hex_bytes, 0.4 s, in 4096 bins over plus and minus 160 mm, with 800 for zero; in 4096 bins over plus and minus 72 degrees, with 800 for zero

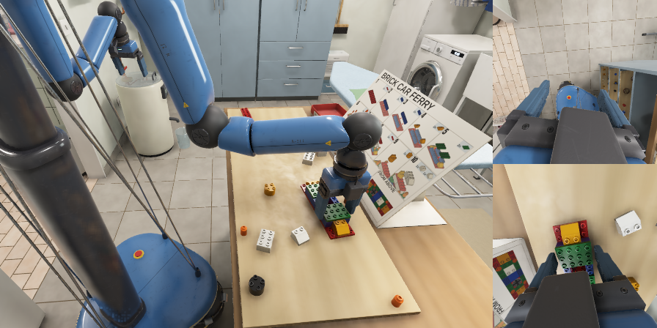R 229 482 446, 0 100 0, -98 0 -22, 73. L -461 372 1094, 6 98 20, 98 -2 -18, 94. Base. Camera 531, 1 61 79, 100 -2 0

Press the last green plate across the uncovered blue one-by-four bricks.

7F57EF7868008008003A3800800800800800800000800800800
